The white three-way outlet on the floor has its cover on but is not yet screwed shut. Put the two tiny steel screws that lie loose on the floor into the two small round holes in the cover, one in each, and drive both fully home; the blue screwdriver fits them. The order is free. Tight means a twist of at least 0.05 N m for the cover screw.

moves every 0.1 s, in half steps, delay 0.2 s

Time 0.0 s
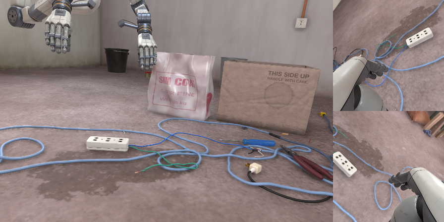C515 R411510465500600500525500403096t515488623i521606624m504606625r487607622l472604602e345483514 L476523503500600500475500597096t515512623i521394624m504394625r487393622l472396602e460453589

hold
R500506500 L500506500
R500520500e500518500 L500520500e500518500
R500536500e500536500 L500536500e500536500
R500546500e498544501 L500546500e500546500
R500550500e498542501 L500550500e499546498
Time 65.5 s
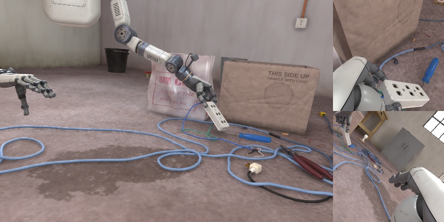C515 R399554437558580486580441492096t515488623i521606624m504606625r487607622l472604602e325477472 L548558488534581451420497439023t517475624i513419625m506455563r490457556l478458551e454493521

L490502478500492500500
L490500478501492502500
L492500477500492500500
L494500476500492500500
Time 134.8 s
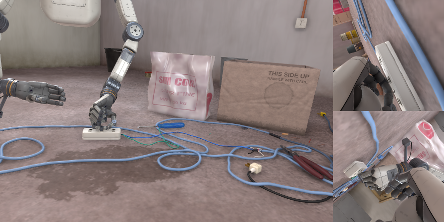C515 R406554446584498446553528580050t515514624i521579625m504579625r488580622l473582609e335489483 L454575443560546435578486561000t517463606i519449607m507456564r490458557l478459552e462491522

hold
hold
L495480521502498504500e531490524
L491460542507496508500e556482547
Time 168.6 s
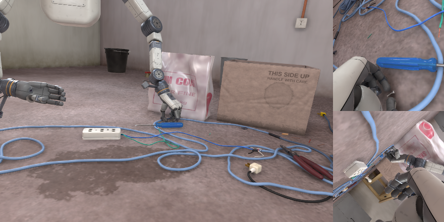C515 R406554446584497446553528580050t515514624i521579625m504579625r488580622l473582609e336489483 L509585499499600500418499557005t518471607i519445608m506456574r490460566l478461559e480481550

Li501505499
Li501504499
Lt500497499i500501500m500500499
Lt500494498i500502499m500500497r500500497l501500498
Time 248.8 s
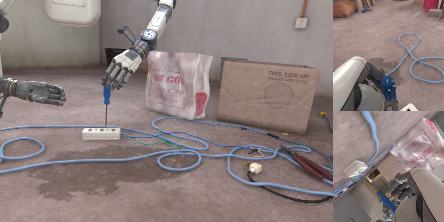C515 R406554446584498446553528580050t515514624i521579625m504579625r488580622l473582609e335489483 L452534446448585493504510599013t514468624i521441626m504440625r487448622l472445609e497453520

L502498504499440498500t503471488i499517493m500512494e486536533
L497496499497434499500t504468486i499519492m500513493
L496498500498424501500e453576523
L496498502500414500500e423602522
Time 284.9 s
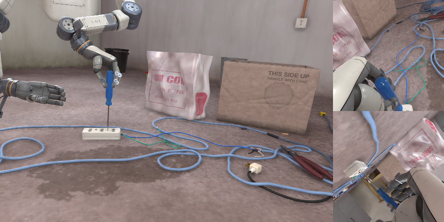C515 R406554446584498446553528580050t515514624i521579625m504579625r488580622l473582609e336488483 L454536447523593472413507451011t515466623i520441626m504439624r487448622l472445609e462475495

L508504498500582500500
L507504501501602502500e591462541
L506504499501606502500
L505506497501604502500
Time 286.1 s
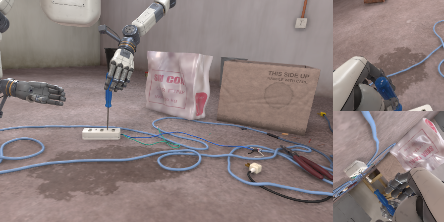C515 R406554446584498445553528580050t515514624i521579625m504579625r488580622l473582609e336489483 L454537444466593488483507598011t515466623i520441626m504439624r487448622l472445609e496451515

L494502497500598500500
L494504497502592499500
L493504499501582502500
L493502499500574500500
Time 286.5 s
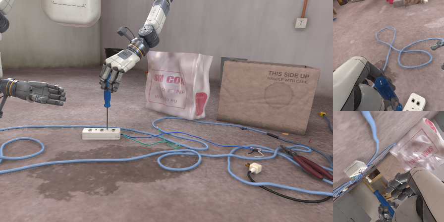C515 R406554446584498446553528580050t515514624i521579625m504579625r488580622l473582609e336489483 L453537443466593514554507584011t515466623i520441626m504439624r487448622l472445609e492449506

L494496501500550500500
L496488500
L501488502498480501500
L505494504497448499500
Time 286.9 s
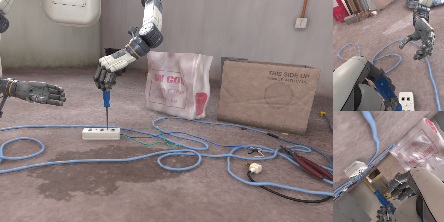C515 R406554446584498446553528580050t515514624i521579625m504579625r488580622l473582609e336489483 L452536444476593527585507553011t515466623i520441626m504439624r487448622l472445609e480455493

L505496509496430500500
L504496507496418502500
L503498505498410501500
L502498504500404500500
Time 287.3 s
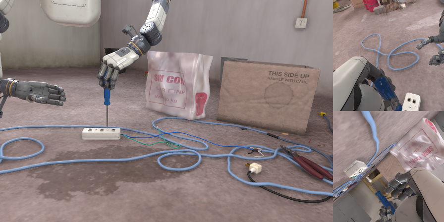C515 R406554446584498445553528580050t515514624i521579625m504579625r488580622l473582609e336489483 L452535444468594514558508581011t515466623i520441626m504439624r487448622l472445609e491450503

L503498505500402500500
L503498505499404498500
L502500508501402497500
L501500506502402499500
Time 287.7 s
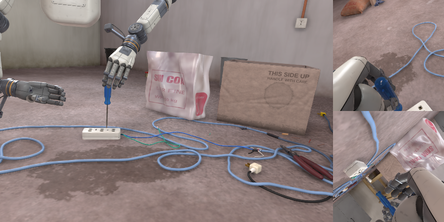C515 R406554446584498446553528580050t515514624i521579625m504579625r488580622l473582609e336489483 L453534444466593488490509599011t515466623i520441626m504439624r487448622l472445609e497446514

L498502505502398499500e460556460
L497502504501398497500
L496502502498398496500e431562440
L496502502499400498500
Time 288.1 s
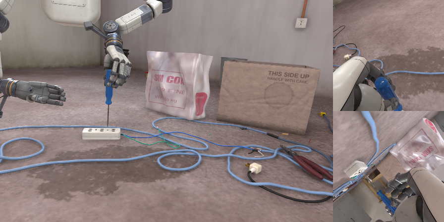C515 R406554446584498445553528580050t515514624i521579625m504579625r488580622l473582609e336489483 L453534445483594469425508565011t514466623i520441626m504439624r487448622l472445609e493456511

L495502498499398498500
L495502498502396499500e404548450
L495502498502398499500
L493502499500424500500
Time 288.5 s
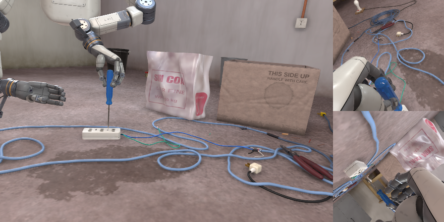C515 R406554446584498446553528580050t515514624i521579625m504579625r488580622l473582609e336489483 L454535446509593466400508495011t514466623i520441626m504439624r487448622l472445609e476469500

L496502502502468499500
hold
hold
L499500498498500501500
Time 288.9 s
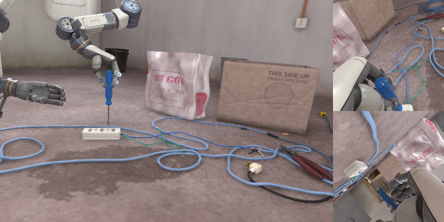C515 R406554446584498446553528580050t515514624i521579625m504579625r488580622l473582609e336488483 L453535447523594474412509453011t514466623i520441626m504439624r487448622l472445609e462474494

hold
hold
L499500498
L496502497
L496504497
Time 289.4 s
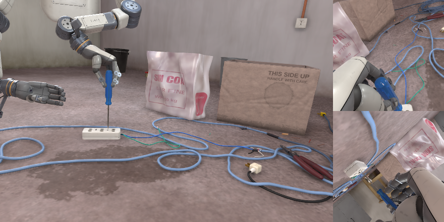C515 R406554446584498446553528580050t515514624i521579625m504579625r488580622l473582609e336488483 L453535446523594473412508453011t514466623i520441626m504439624r487448622l472445609e462474494

Lt501472488m501517491
L500504500
L500506500
L500506500
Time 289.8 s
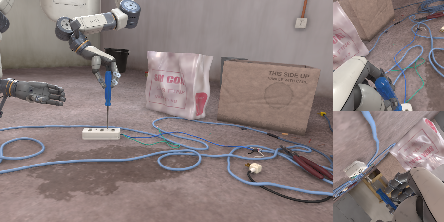C515 R406554446584498446553528580050t515514624i521579625m504579625r488580622l473582609e336488483 L453536446523594473412508453011t514466623i520441626m503439624r487448622l472445609e461474494

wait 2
L499500503
L501496502
hold
L503498501
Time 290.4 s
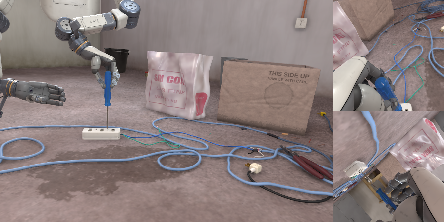C515 R406554446584498446553528580050t515514624i521579625m504579625r488580622l473582609e336488483 L453536446523594473412508453011t514467623i520441626m502440624r487448622l472445609e461474494

L503504501
L502508499
L500506500
hold
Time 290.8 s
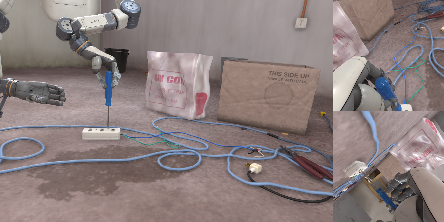C515 R406554446584498446553528580050t515514624i521579625m504579625r488580622l473582609e336488483 L453536446523594473412508453011t514466623i520441626m502440624r487448622l472445609e462474494

hold
hold
L501506502500544500500e539488513
L503506501500586500500
L503506505500602500500
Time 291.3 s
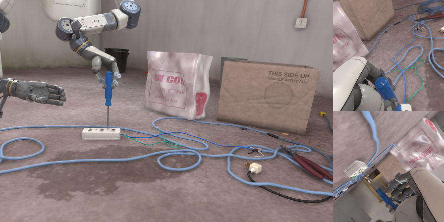C515 R406554446584498446553528580050t515514624i521579625m504579625r488580622l473582609e336488483 L453536446522593472411508456011t514467623i520441626m502440624r487448622l472445609e461475494

L502506504503604501500e590454544
L502506504503608501500
L502506504501606502500e579440552
L500506504500604500500
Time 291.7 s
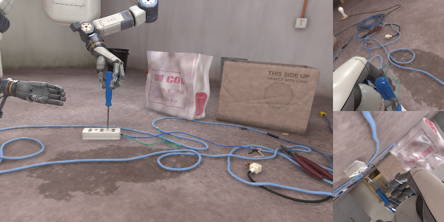C515 R406554446584497446553528580050t515514624i521579625m504579625r488580622l473582609e336488483 L453536445498593464405509529011t515467623i520441626m502440624r487448622l472445609e479467501

L500506504500602500500
L501506502502602499500e538448536
L501506502502600499500
L501506502501598502500
